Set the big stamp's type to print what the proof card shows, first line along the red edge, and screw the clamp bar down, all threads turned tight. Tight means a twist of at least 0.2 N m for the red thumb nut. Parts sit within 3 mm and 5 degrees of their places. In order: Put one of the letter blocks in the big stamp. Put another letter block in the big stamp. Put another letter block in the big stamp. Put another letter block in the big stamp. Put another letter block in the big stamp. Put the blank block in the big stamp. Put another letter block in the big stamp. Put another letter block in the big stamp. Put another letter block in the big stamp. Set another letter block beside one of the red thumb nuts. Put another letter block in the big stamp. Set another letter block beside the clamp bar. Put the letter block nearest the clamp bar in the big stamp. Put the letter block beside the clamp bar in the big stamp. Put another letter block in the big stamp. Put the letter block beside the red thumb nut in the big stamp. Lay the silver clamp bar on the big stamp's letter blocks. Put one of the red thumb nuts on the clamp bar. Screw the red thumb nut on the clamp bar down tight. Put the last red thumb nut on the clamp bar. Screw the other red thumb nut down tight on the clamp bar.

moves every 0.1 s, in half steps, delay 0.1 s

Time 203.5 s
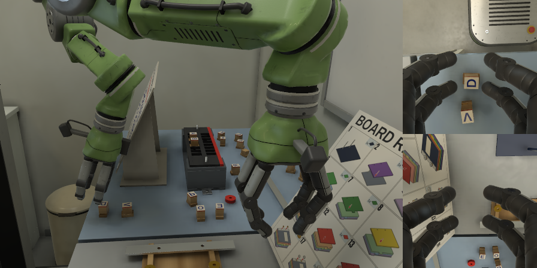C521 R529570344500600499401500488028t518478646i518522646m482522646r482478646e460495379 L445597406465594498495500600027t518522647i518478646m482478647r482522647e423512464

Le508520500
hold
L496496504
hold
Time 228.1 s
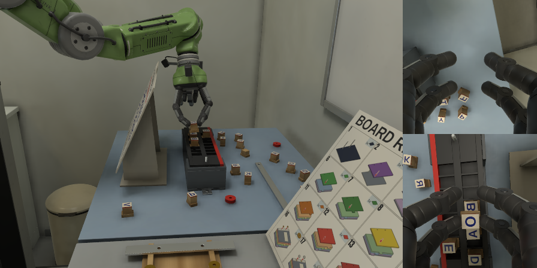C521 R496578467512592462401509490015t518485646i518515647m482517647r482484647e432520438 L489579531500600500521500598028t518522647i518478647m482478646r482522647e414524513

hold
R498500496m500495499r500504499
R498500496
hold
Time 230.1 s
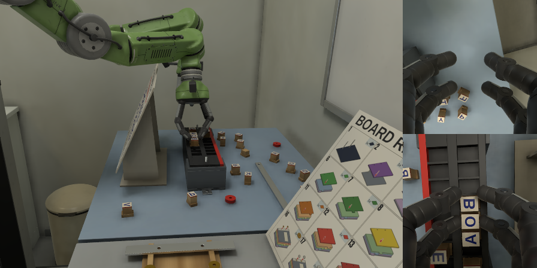C521 R497587468507592462401504491015t518485646i518515647m482516647r482484647e435519440 L489579530500600500521500598028t518522647i518478647m482478646r482522647e414524513

hold
Rr500507497
Rt500495501i500505500m500499499r500501498
Rt500493500i500507500m500501498r500499498
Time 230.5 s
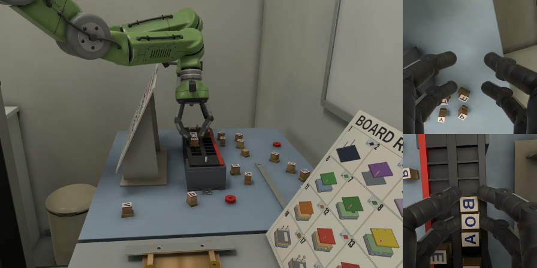C521 R496587468507592462401504491015t518485646i518515647m482516647r482484647e435519440 L489579530500600500521500598028t518522647i518478647m482478646r482522647e414524513

Rm500502498r500498498
Rm500503499r500497499
Rm500503500r500497500
Rm500503501r500496501
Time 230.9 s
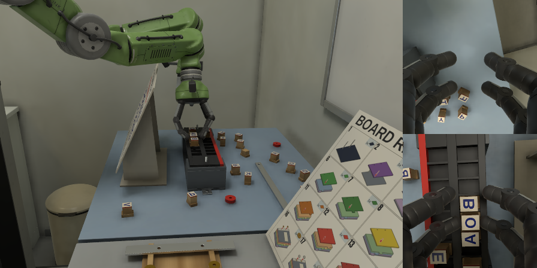C521 R496587468507592462401504491028t518478646i518522647m482519645r482481645e435519440 L489579530500600500521500598028t518522647i518478647m482478646r482522647e414524513

Rr500497502
Rm500502501
R498496498m500501501 L506498492500498498500
R498486498 L525500475498492494500
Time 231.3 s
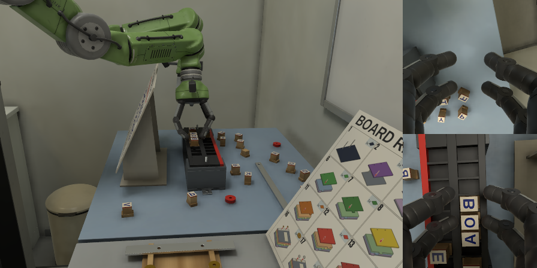C521 R496587468507592462401504491029t518478646i518522647m482522646r482478647e435519440 L490579530500600500521500598028t518522647i518478647m482478646r482522647e415524513

R498472494 L548502456498484490500
R499454484504500500500 L569502437499474484500
R498450462508500502500 L581502426499466478500
R495470430514500503500 L586500420499460472500
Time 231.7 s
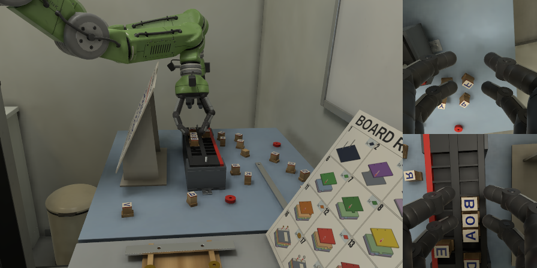C521 R496582467507593463401504490029t518478646i518522647m482522647r482478647e434519438 L499580523506600499511500599028t518522647i518478647m482478646r482522647e419523511

R494494404518500505500 L586502418501456470500
R493506394522498505500 L588502418503454468500
R495508394522498505500 L588506418507454468500
R495510396520498505500 L588518420509456470500
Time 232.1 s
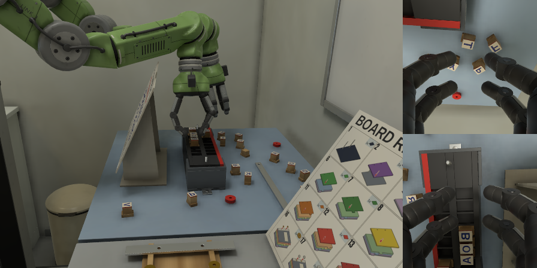C521 R496579447505597478401503490029t518478646i518522647m482522647r482478647e425525421 L520581505527596507476500597028t518522647i518478647m482478646r482522647e427521504

R497508398520500505500 L581534428509458472500e558484451
R495510398520500505500e472506459 L567558439509462474500
R489512399518498505500 L546574456509470478500
R476518405516498503500 L523566475507480484500
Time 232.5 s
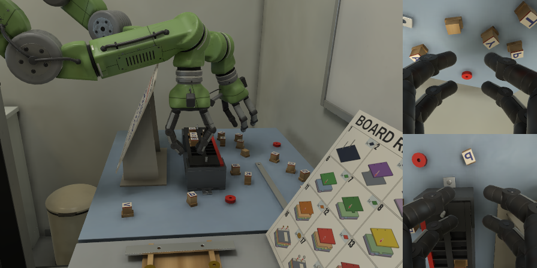C521 R495581426501600493401501490029t518478646i518522647m482522647r482478647e418527412 L536590491538589523449499586028t518522647i518478647m482478646r482522647e441516494

R460526412512500503500 L504550490504490490500
R443532425 L496524500
R431536437
R424540445496498500500
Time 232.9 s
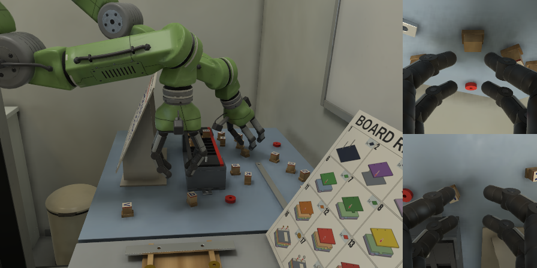C521 R486587409500600501401500489029t518478646i518522647m482522647r482478647e407529409 L539599489541586529443499582028t518522647i518478647m482478646r482522647e444514491

R422536454492496500500
R415528474480492497500
R416524492472488497500
R436530505474488497500
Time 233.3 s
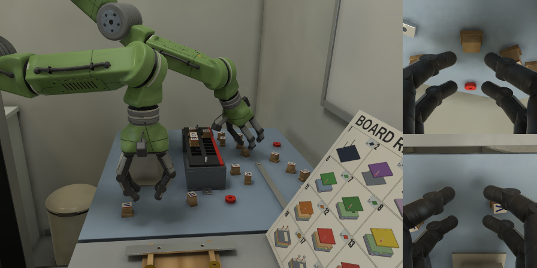C521 R469594401501600492401500485029t518478646i518522647m482522647r482478647e389529409 L538599489542586529444500583028t518522647i518478647m482478646r482522647e444514491

R462530508482492497500
R484518505
hold
R500500500
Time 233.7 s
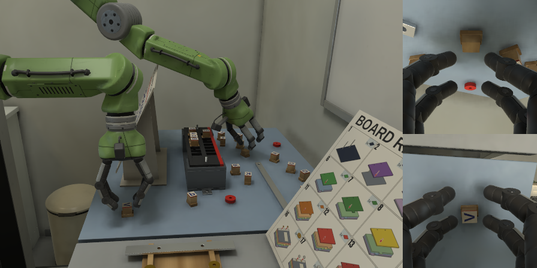C521 R463599401503598482402500480029t518478646i518522647m482522647r482478647e384529408 L538599489542586529444500583028t518522647i518478647m482478646r482522647e444514491

hold
hold
hold
R496498504 L494498502
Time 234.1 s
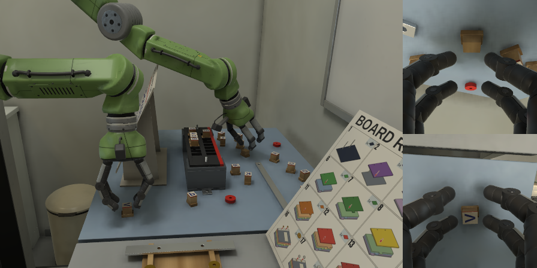C521 R463599401503598482402500480029t518478646i518522647m482522647r482478647e384529408 L538599489542586529444500583028t518522647i518478647m482478646r482522647e444514491

hold
L496498502
hold
hold
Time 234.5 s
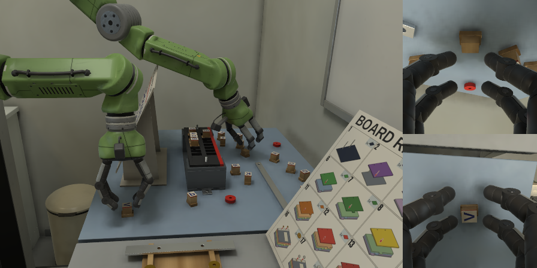C521 R463599401503598482402500480029t518478646i518522647m482522647r482478647e384529408 L538599489542586529444500583028t518522647i518478647m482478646r482522647e443515491

L502512504498496500500
L504526504498494502500
L502526504
L500518502
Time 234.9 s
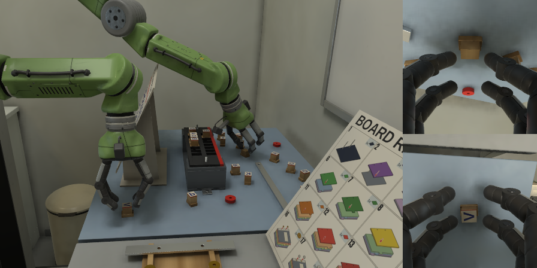C521 R463599401503598482402500480029t518478646i518522647m482522647r482478647e384529408 L539603490540587529441500581028t518522647i518478647m482478646r482522647e449510490

L496510502
hold
L496498500
hold
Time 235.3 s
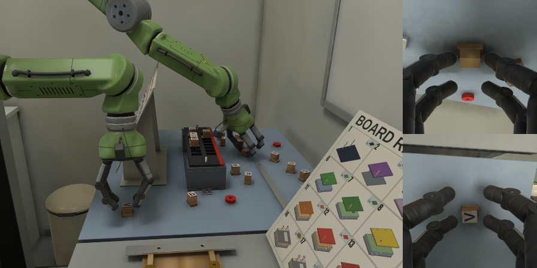C521 R463599401503598482402500480029t518478646i518522647m482522647r482478647e384529408 L539605490540587529441500581028t518522647i518478647m482478646r482522647e451508490

hold
Lt500497500i500503500m500502500r500496500
Lt500495500i500505500m500505500r500494500
Lt500495500r500494500
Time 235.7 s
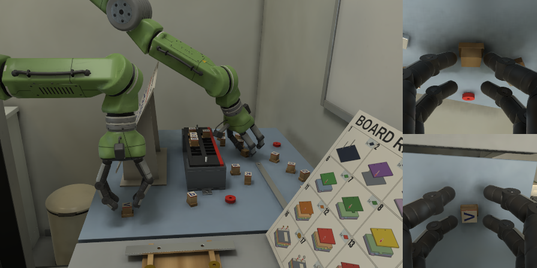C521 R463599401503598482402500480029t518478646i518522647m482522647r482478647e384529408 L539604490540587529441500581025t518520647i518479647m482479646r482520647e451508489

Lt500496500i500505500m500505500
Lt500497499i500505499m500504499r500495498
Lt500492497i500512496m500511496r500488495
L496494502500498498500t500487494i500517492m500516493r500483492
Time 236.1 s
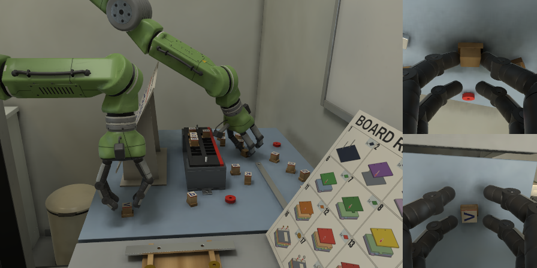C521 R463599401503598482402500480029t518478646i518522647m482522647r482478647e384529408 L539604490540587529441500581016t518516646i518484646m482487645r482511645e451508489

L492470498500492498500t500489496i500515494m500511495r500489495
L480444489498484498500t500490497i500513495m500504499r500495499
L455430472496466498500t500491498i500512496m500503500r500497500
L428432457496446498500t500492497i500511496m500502500r500498500
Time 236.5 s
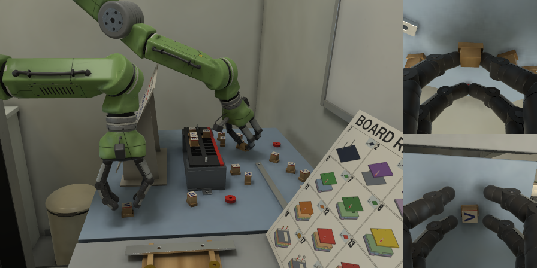C521 R463599401503598482402500480029t518478646i518522647m482522647r482478647e384529408 L536597488539587531435501576015t518515646i518484646m482492643r482505643e445513490

L414440446496434496500t500494497i500508497m500499500r500501500
L409450442498428494500t500496498i500506498m500498501r500502501e478500463
L409456440498424494500t500497499i500505499m500496501r500504502
L409458440498424496500i500504499m500496501
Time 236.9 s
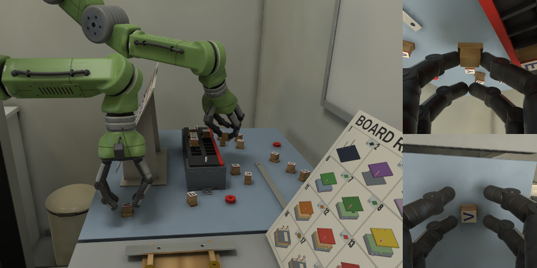C521 R463599401503598482402500480029t518478646i518522647m482522647r482478647e384529408 L516585476522587545406507532016t518516646i518484646m482490644r482507644e435515483

L406462444498432496500t500497499r500503501
L412468448500442496500i500503499m500498501r500502500
L434490463502460498500t500498499m500498501r500502500
L461510478502476500500t500497499i500504498m500499500r500501500
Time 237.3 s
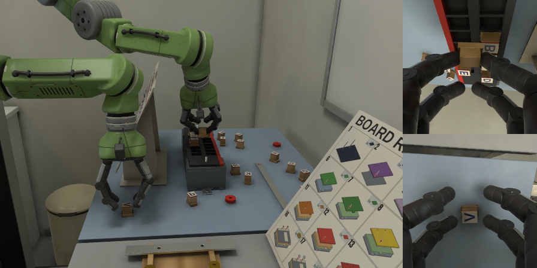C521 R463599401503598482402500480029t518478646i518522647m482522647r482478647e384529408 L499579465507587550401511493017t518516647i518483647m482487646r482511645e432512478

L482514491500488502500t500496499i500506498m500501500r500499500
Lt500495499i500507498m500504499r500497499
Lt500494498i500508497m500505498r500496498
Lm500503499r500497499
